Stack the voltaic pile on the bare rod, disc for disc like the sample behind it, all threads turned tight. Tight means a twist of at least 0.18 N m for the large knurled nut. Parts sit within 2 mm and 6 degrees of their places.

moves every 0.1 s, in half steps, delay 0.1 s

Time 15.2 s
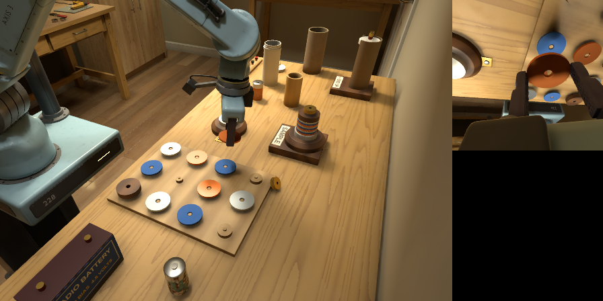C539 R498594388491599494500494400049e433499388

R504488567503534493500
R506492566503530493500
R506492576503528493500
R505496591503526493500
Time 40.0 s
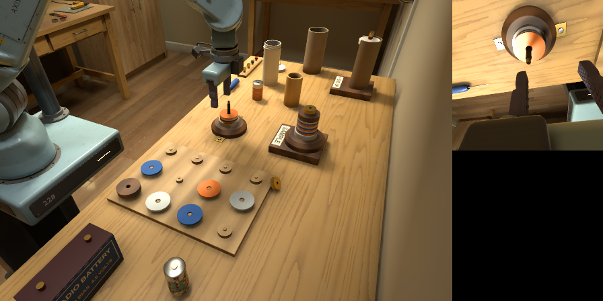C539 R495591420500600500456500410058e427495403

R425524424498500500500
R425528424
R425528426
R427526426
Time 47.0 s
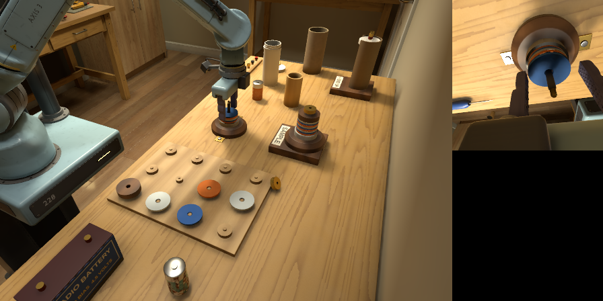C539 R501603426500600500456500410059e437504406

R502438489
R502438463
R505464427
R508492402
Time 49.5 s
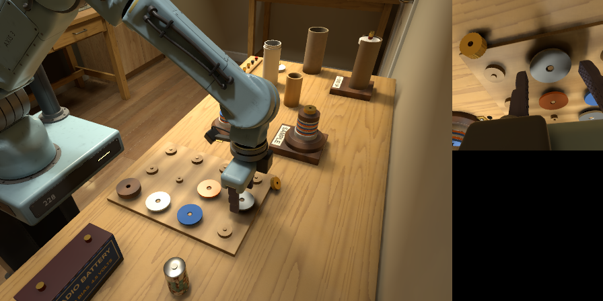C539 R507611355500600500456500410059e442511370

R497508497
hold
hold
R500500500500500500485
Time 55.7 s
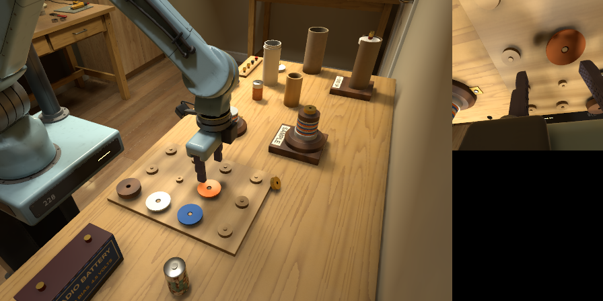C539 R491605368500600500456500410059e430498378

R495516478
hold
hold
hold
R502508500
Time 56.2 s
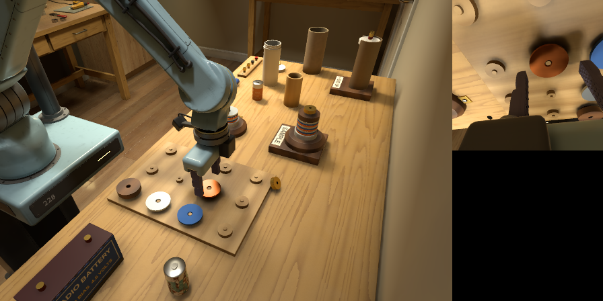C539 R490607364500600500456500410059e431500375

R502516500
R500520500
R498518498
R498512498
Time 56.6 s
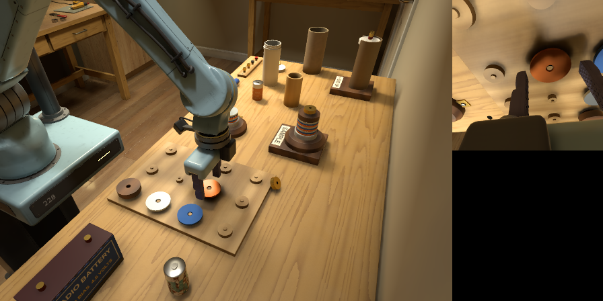C539 R490610364500600500456500410059e433501375

R499508496
hold
hold
R500500500500500500485
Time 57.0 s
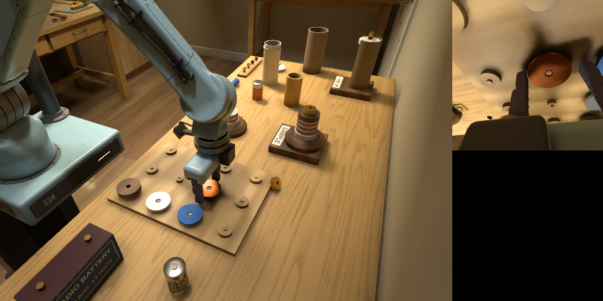C539 R490612363500600500456500410059e433502374

hold
hold
hold
hold
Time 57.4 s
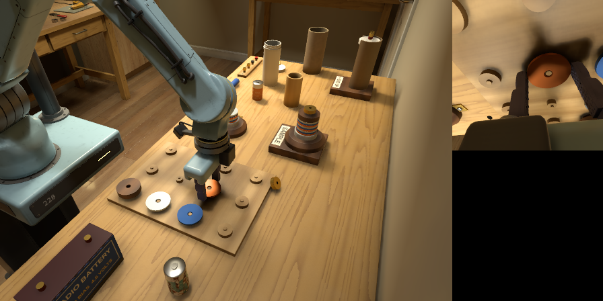C539 R490612363500600500456500410049e434502374

hold
R500500500500500500490
hold
hold
hold
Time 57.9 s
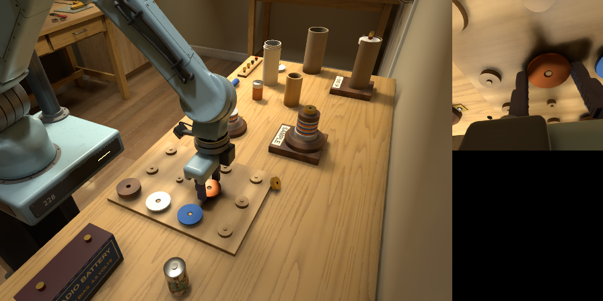C539 R490612363500600500456500410049e434502374

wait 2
R500482500
R501464504
R503446524
R508440549
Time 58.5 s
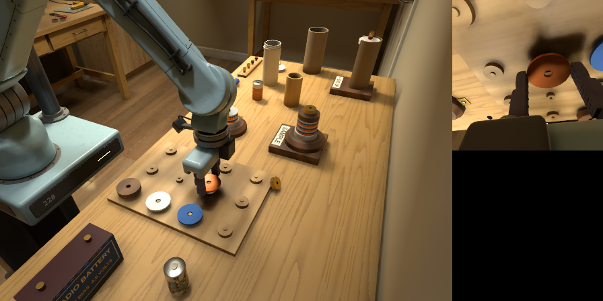C539 R490607364500600500456500410049e432500375

R512450575
R515466589
R518474594
R518474594
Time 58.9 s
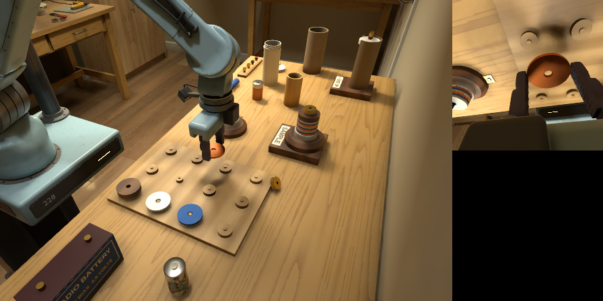C539 R493597380500600499456499410049e428496383

R517476597
R517478597
R517482599
R516488595
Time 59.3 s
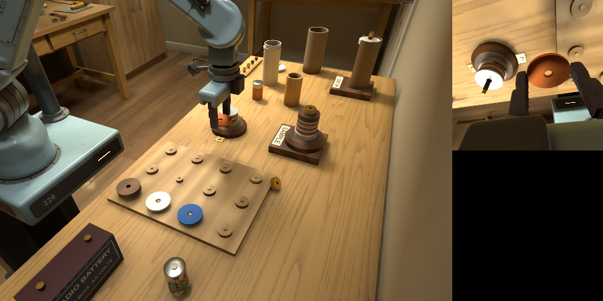C539 R496592401500600499456499410049e428495394

R518494596502500500500
R518498592
R513502571
R508502547
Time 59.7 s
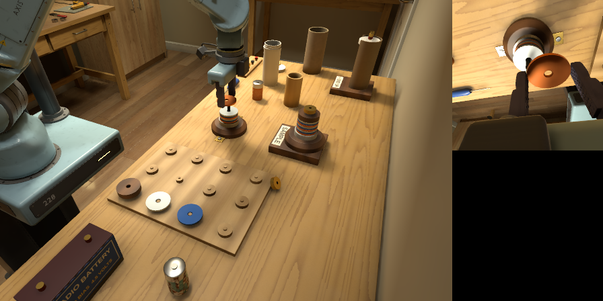C539 R500591421500600500456500410049e430498403

R505502522
hold
hold
hold
R500504500
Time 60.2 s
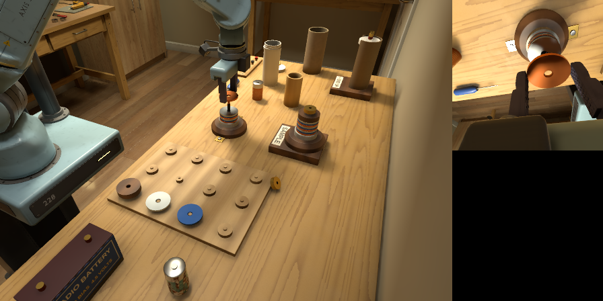C539 R501592425500600500456500410049e432499406

R500510500
R500516500
R500520500
R500534500
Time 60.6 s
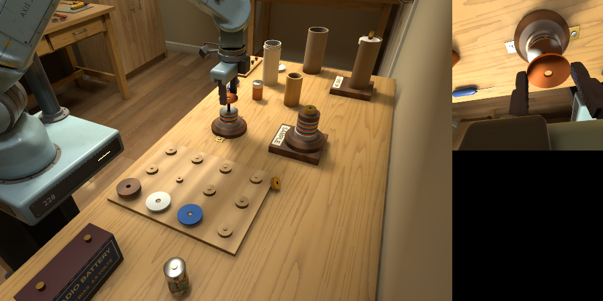C539 R501594426500600500456500410049e432500406

R500544500
R500536500
R500514500
R500504500
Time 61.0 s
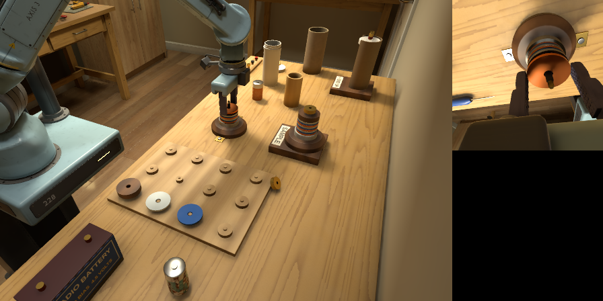C539 R501601426500600500456500410049e435503407

hold
hold
hold
R500500500500500500510
R500500500500500500509
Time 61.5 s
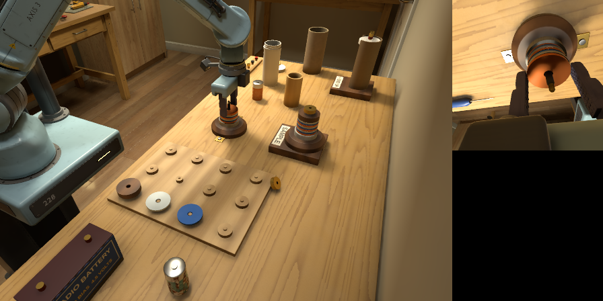C539 R501602426500600500456500410049e436503407

hold
hold
R500492502
R501480504
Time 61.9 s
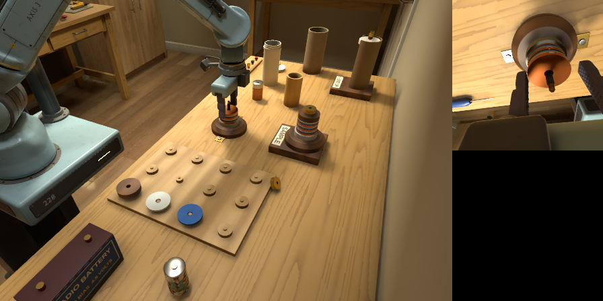C539 R501602426500600500456500410058e436503407

R498462492
R493444469
R485450440
R477478413
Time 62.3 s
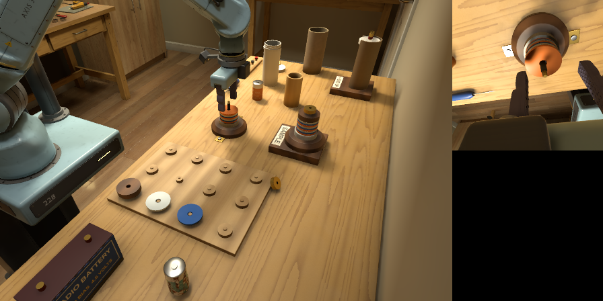C539 R500594423500600500456500410058e432500405

R474504395e482480443
R472516389
R473518391
R473520393
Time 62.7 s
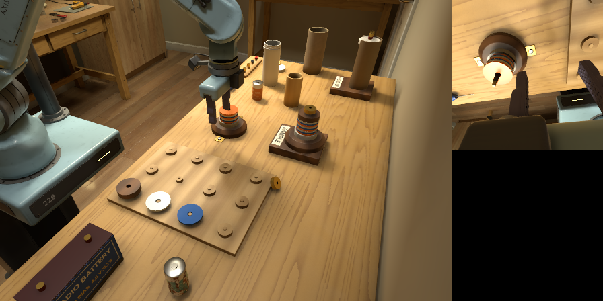C539 R495593402500600500456500410058e427495394

R473520393
R472520389
R475520393
R473522393498498500500
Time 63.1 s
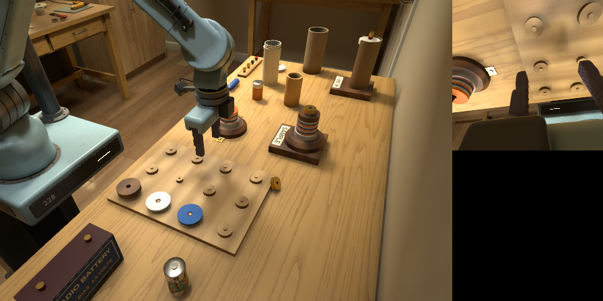C539 R489597379500600501456501410058e425494383

R474524395
R474530399
R479534412
R484532436
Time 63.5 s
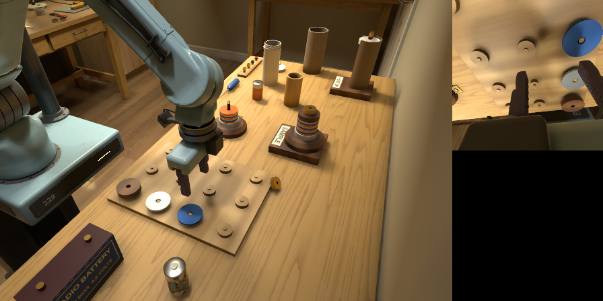C539 R484603356500600500457500410058e425496371

R490522463
R497510484
hold
hold
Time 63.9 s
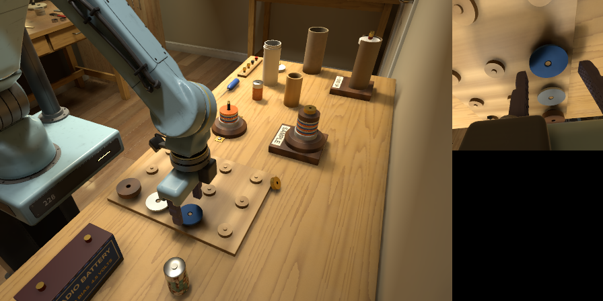C539 R482608346500600500457500410058e426498366

R500500502
hold
hold
R500508500
R500518500500502500500
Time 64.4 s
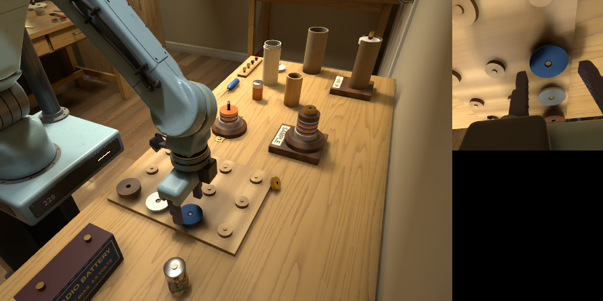C539 R482608347500600500457500410058e426498366

R500520500
R500518498
R500512498
R499506496
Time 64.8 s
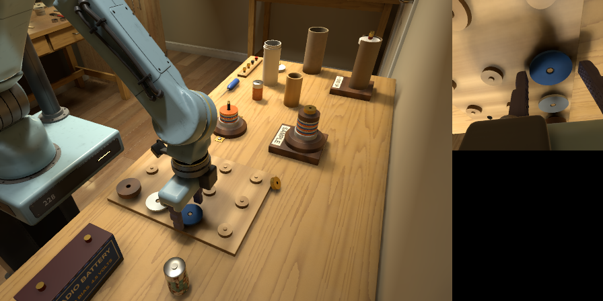C539 R482612347500600500456500410058e428500365

hold
hold
R500502500500500500487
hold
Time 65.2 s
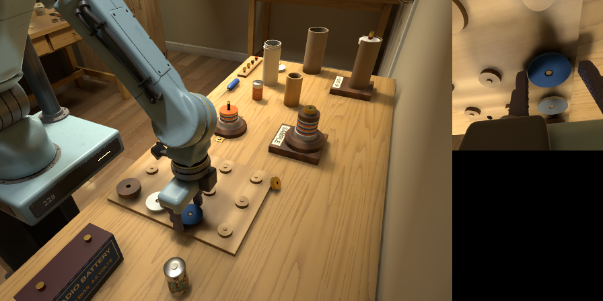C539 R481612346500600500456500410058e428500365

hold
R500500500500500500492
hold
hold
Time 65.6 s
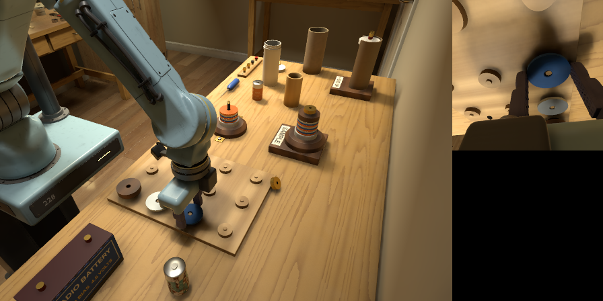C539 R481612346500600500456500410049e429500365

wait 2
R500480500
R501460506
R507446531
R515446560
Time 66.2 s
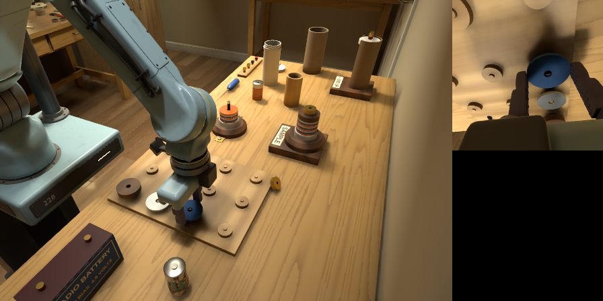C539 R481608346500600500456500410049e426498366

R520458584
R523472597
R526480601
R526480603
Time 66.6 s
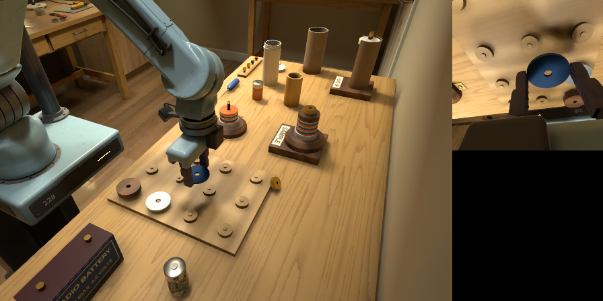C539 R485599363500600500456500410049e424494376

R524480603
R526480605
R526480603
R526482601
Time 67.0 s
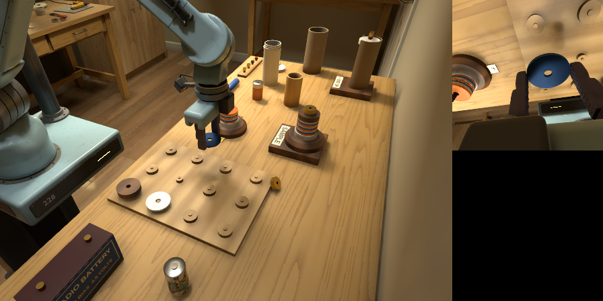C539 R491594386500600499456500410049e425493387

R526486603
R526490603
R526496603
R523500597502498500500
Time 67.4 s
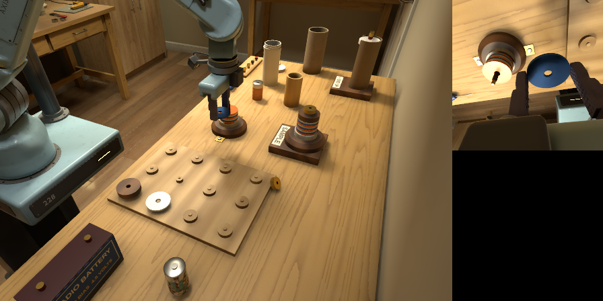C539 R496591408500600499456499410049e428495397

R519502578
R513502550
R507502525
hold
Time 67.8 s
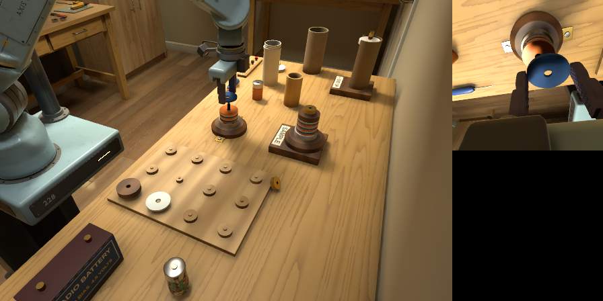C539 R500591424500600500457500410049e431499405

R500500500
hold
hold
R500506500
R500512500
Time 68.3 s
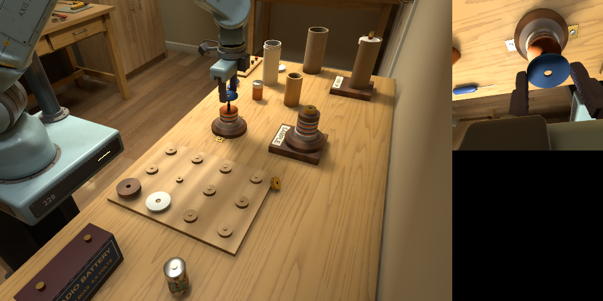C539 R501592426500600500457500410049e432499405

R500518500
R500522500
R500530500
R500538500
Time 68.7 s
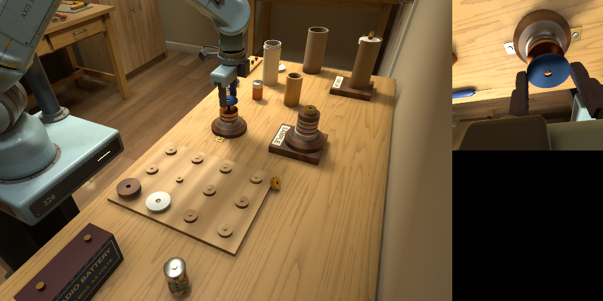C539 R500596426500600500457500410049e433500406

R500530500
R500514500
hold
R500502500
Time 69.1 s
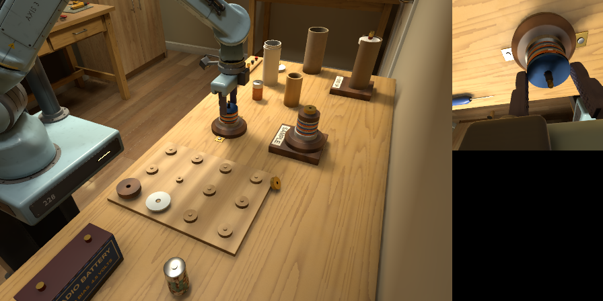C539 R500601426500600500457500410049e435503406

hold
hold
R500500500500500500510
hold
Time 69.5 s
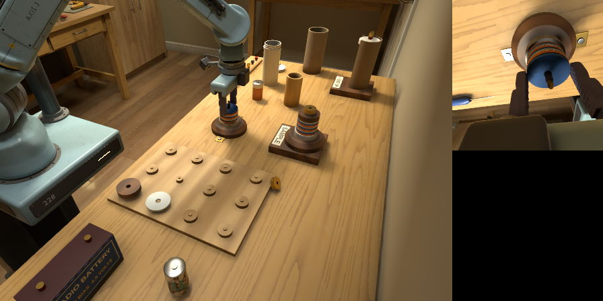C539 R500601426500600500457500410049e435503406

hold
hold
R500498500
R501486504
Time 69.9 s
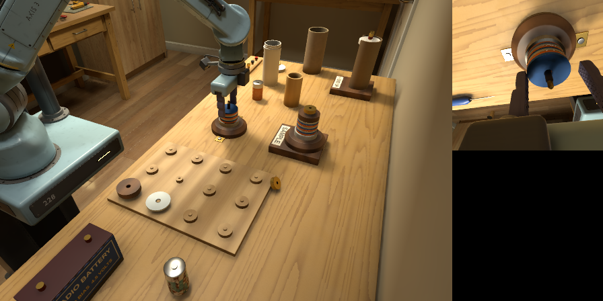C539 R500601426500600500457500410059e435503406

R500472502
R490456484
R479448459
R465466430
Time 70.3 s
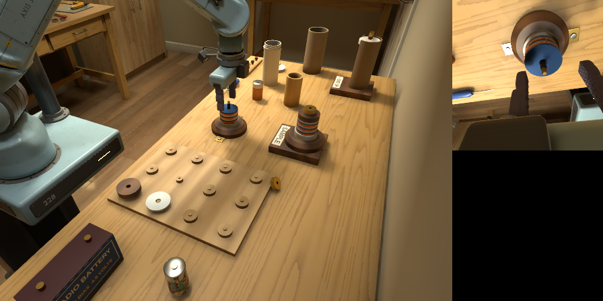C539 R499594423500600500457500410059e433500405

R455494412
R451512402
R449518403
R451520406
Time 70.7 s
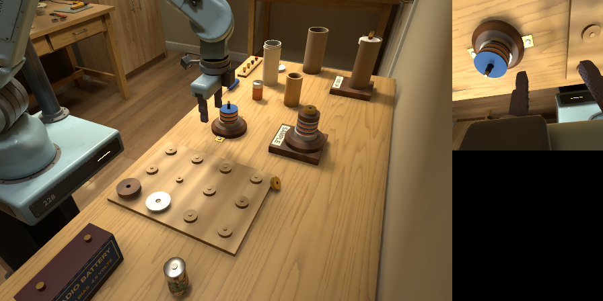C539 R490593404500600500457500410059e425493396

R451520406
R451522402
R451522402498502500500
R451520406
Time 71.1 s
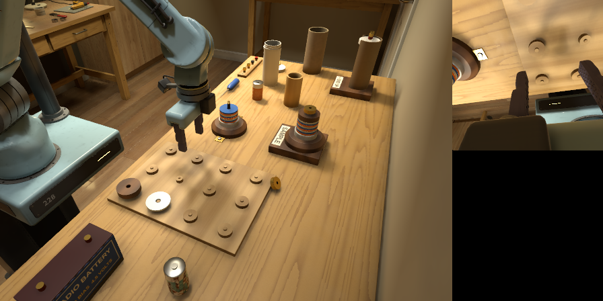C539 R479597383500600501457501410059e420490387

R451520406
R454528408
R457534413
R465532434
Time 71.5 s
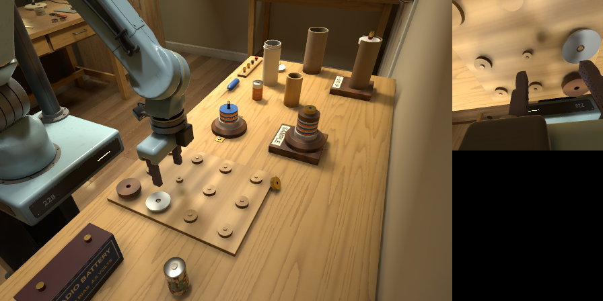C539 R469603363500600500456500410059e417489378

R479526458
R490516480
R496506493
hold
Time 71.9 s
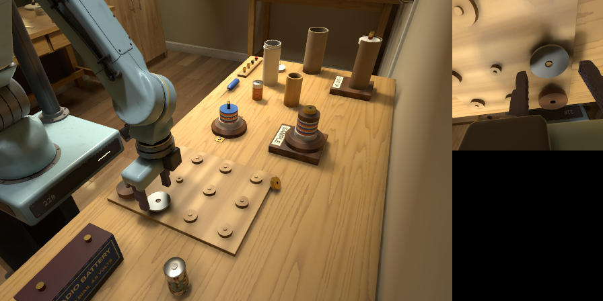C539 R465607355500600500456500410059e417491371

hold
R502508500
R502516500
R500520500
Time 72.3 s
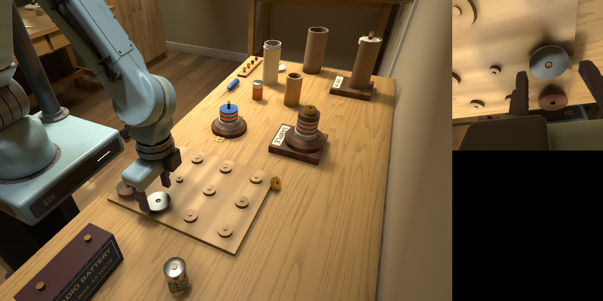C539 R465609355500600500456500410059e418491371

R498516500
R500510498
R499506496
hold
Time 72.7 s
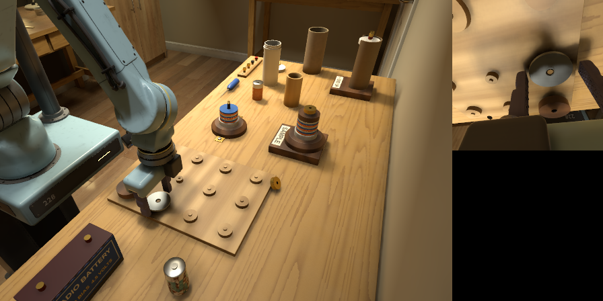C539 R465612355500600500456500410059e420493370

hold
R500502500500500500485
hold
hold
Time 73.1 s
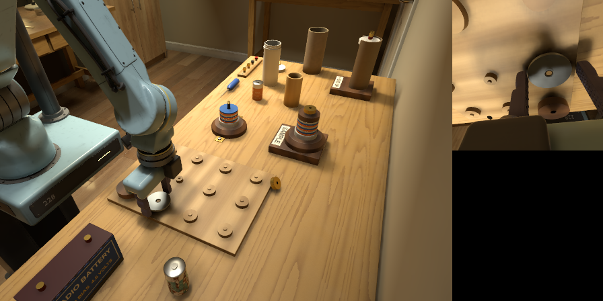C539 R465612355500600500456500410051e420493370

hold
hold
hold
R500480500500500500490
R501460506
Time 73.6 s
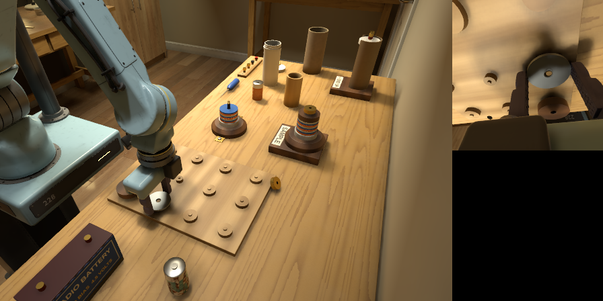C539 R464612355500600500456500410049e420493370

R512446526
R527446551
R540456573
R543472587
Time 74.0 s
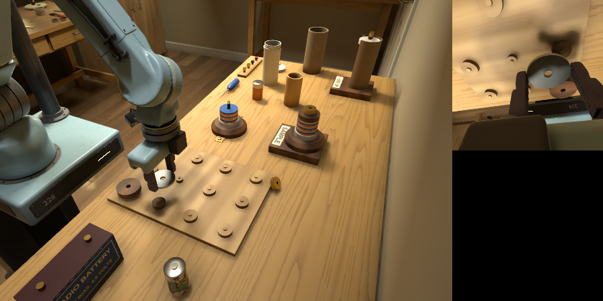C539 R468601362500600500456500410049e415488375

R546480592
R548480592
R548480590
R548482590
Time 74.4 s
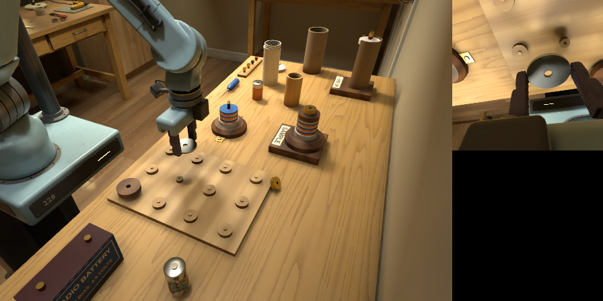C539 R478596382500600499456499410049e417488385

R547482594
R547482594
R548484592
R548490592502498500500
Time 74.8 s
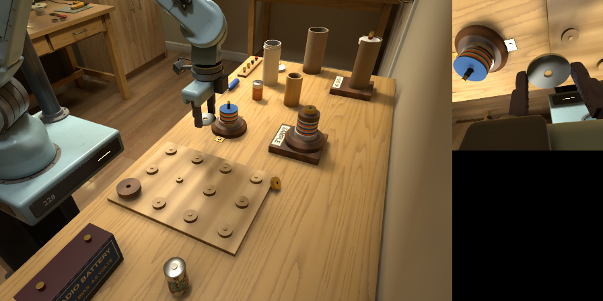C539 R488592402500600499456499410049e422491394

R548496592
R545500587
R535502570
R525502548
